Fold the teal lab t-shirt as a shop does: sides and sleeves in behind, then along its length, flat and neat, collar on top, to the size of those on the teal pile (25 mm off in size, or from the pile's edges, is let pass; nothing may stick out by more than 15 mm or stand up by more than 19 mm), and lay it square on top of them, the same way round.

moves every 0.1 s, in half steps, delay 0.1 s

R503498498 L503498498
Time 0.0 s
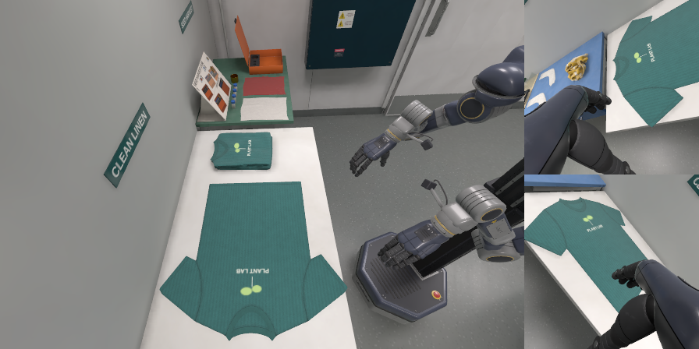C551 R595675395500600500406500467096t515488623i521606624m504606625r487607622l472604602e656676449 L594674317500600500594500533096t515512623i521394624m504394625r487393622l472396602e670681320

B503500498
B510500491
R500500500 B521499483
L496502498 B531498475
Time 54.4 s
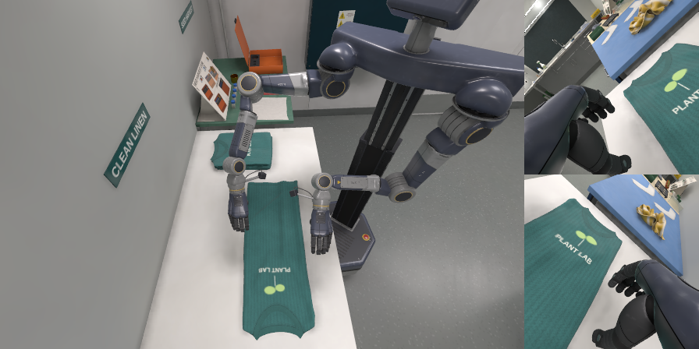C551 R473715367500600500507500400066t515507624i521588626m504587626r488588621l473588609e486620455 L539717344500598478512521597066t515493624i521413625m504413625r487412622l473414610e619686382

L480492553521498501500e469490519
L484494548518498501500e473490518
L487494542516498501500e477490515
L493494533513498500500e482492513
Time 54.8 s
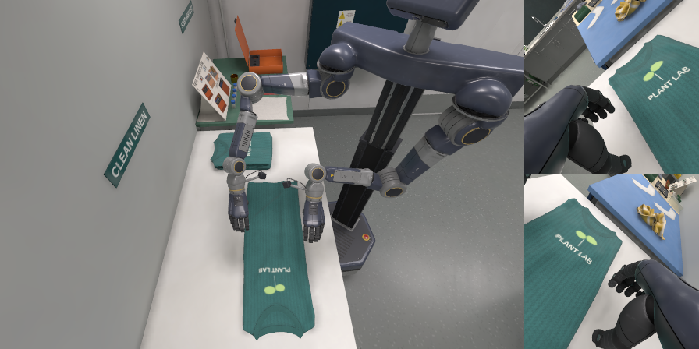C551 R473715367500600500507500400066t515507624i521588626m504587626r488588621l473588609e486620455 L534716356500600493510507599066t515493624i521413625m504413625r487412622l473414610e613684386

L497496525510500500500e486494511
L499498516507500500500
L500498507
hold
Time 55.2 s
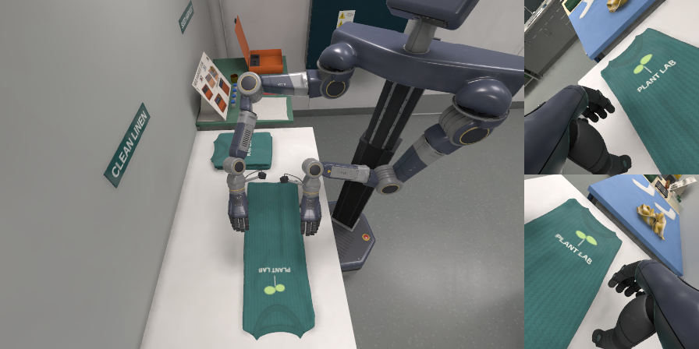C551 R473715367500600500507500400066t515507624i521588626m504587626r488588621l473588609e486620455 L532715361500600500509500600066t515493624i521413625m504413625r487412622l473414610e612683387

hold
R503500500
R505508496 L499508498
R506520491 L498520497
R506528488 L496528495498500501500
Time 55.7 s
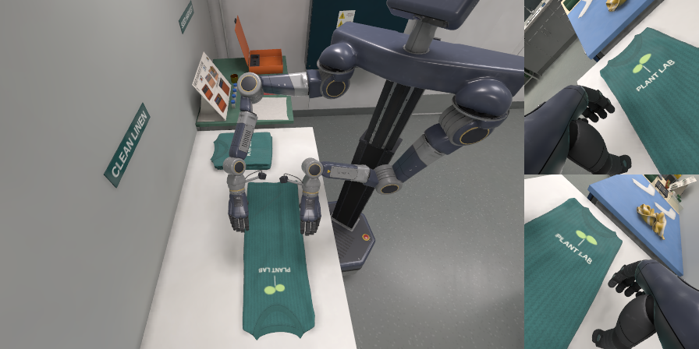C551 R473716366500600500507500400066t515507624i521588626m504587626r488588621l473588609e486621454 L532716361500600500510500600066t515493624i521413625m504413625r487412622l473414610e612683387

R506530488 L495532496
R506532488 L495534496
R506534488497500500500 L496536498
R504538489 L496538498498500501500
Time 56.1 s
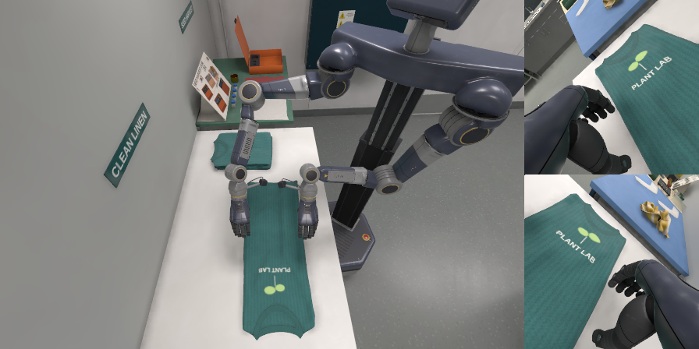C551 R474723364500600500507500400066t515507624i521588626m504587626r488588621l473588609e487628451 L530723360500600499509501600066t515493624i521413625m504413625r487412622l473414610e612683387

R506540491e509538478 L498540497
R506540491 L498540497
R506542491 L498542497
R505542494498498501500 L500542497498500501500
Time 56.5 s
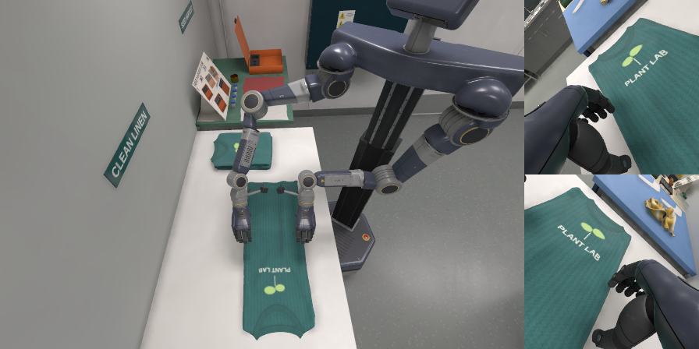C551 R474733361500600499507499400066t515507624i521588626m504587626r488588621l473588609e490639447 L529733360500600499509501600066t515493624i521413625m504413625r487412622l473414610e611683387

R505540496 L502540499
R504538499 L503538500
R503538498 L502538499
R503536498 L502536499497500500500
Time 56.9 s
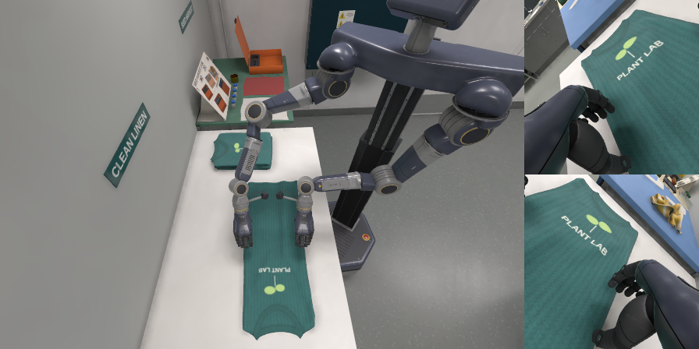C551 R475741360500600498508498400066t515507624i521588626m504587626r488588621l473588609e493646445 L528741359499600498509502600066t515493624i521413625m504413625r487412622l473414610e611683387

R504534499e518528484 L502532499
R504530499498500501500e515524483 L501528502
R503524500 L504524502
R503512500 L504514502
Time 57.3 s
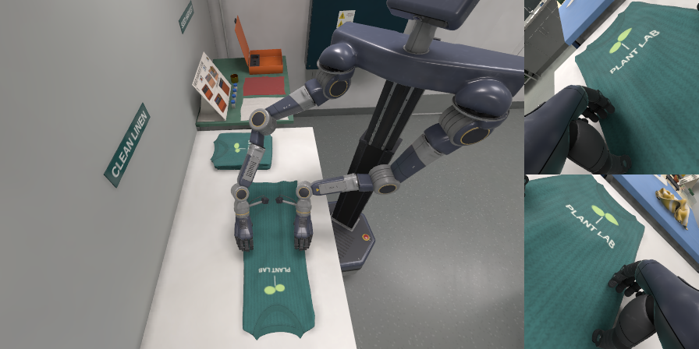C551 R475749360500600498508498400066t515507624i521588626m504587626r488588621l473588609e496652442 L528749359500600497509503600066t515493624i521413625m504413625r487412622l473414610e609682386

hold
hold
Rt501499500 Lm501499500
Lr501500499
Lt501501500
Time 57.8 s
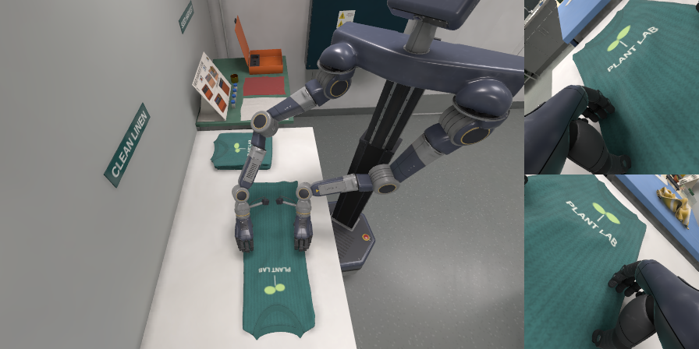C551 R475751359500600498508498400066t515507624i521588626m504587625r488588621l473588609e497654441 L528751359500600497509503599066t515493624i521413625m504412625r488412621l473414610e608682386

Rm499500500
Rt500501500m499499499r500499500 Lt501500500i500502500m500501500r500501500
Rt500505501i499499500m500499500r500495500l500496500 Lt501496500i500503500r499506500l500502499
R503502500t501512500i499495500m500497500l500496500 L503502500t501488500i500507500m500503500
Rt501520499i499491500m500495500l500497499 Lt501481499i500510500m500505500r500506500l500503499
Rt501521498i500491500r500498500 Lt501484499m500505500r500504501l499502499
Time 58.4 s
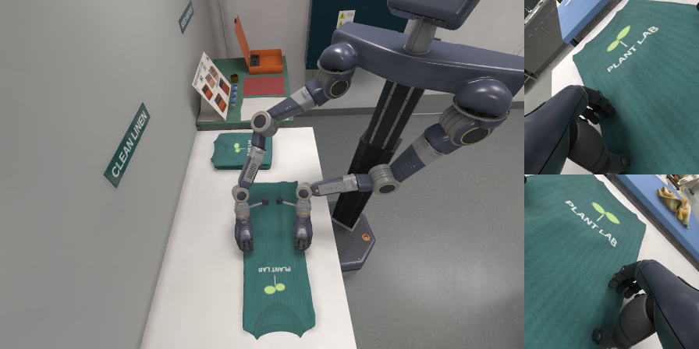C551 R475751360500600498508498400055t515514625i521584626m504585625r488583621l473583611e497654441 L528751359500600497510503599053t515485624i521419625m504415625r487418621l473417609e608681386

Rt501515498i500492499m500494499r500496500l499499499 Lt500492499i500506500m500506500r500506501l499504500
Rt500505499i500496500l499499499 Lt500499500i500502500m500503500r500504500
R504502502t499494501i500500499m500499500r500499500l499500500 L502502499t500506500i500498500m500501500r500499500l500499500
R504502502t499486501i500504500m500503501r500503500l500503500 L503504500t500510501i500494500m500498500r500495500l501496500
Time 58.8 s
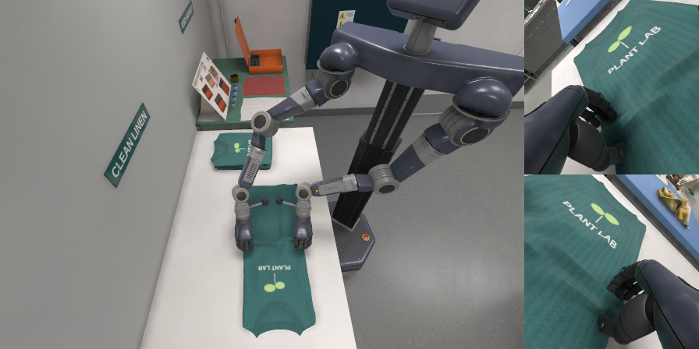C551 R475751359500600498508498400037t516527623i521578625m504580624r488580621l472582609e498654441 L528751359500600497509503600041t515478624i521424625m504420625r487423622l472420609e608681386

Rt499485501i500505500 Lt500511501i500493500r500494500l500495500
Rt500484501m500503501 Lt500511501i500494500m500498500
Rt500487500i501503500 Lt500510500i500496500m499498500
Rt500489500i501502500 Lt500509500i500499500
